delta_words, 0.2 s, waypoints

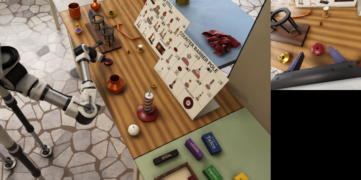R -175 1106 1081, 42 73 53, 78 0 -62, 83. Base. Camera 1180, 1 80 60, 100 -2 0

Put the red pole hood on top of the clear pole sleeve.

R right 8 down 17 away 6 B500500500
